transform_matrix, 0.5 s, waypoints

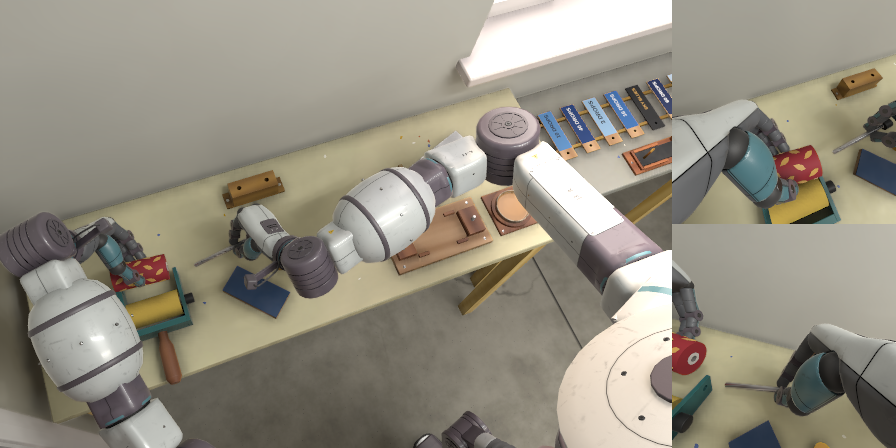R 720 100 72, 29 28 -92, 90 -41 16, 0, tips 22 48 153, 26 69 155, 9 56 78. L 797 287 103, -54 -19 -82, -81 36 46, 44, tips 21 -25 153, 30 -88 154, 6 -91 154. Base. Camera 312 326 1237, 24 -32 -91, -66 -74 8
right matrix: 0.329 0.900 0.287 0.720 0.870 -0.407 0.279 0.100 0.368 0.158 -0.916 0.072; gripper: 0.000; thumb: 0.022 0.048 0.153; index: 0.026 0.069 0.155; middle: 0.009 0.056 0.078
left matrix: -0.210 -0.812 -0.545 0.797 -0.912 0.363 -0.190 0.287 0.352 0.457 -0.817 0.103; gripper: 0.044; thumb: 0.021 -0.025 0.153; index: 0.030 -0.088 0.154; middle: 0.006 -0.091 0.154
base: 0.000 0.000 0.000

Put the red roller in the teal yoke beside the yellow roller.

right matrix: 0.480 0.834 0.273 0.709 0.737 -0.552 0.391 0.118 0.476 0.013 -0.879 0.058; thumb: 0.026 0.064 0.148; index: 0.027 0.053 0.149; middle: 0.009 0.056 0.079
left matrix: -0.187 -0.809 -0.558 0.796 -0.912 0.354 -0.207 0.289 0.365 0.470 -0.804 0.096; gripper: 0.029; thumb: 0.021 -0.043 0.149; index: 0.029 -0.077 0.152; middle: 0.006 -0.083 0.152
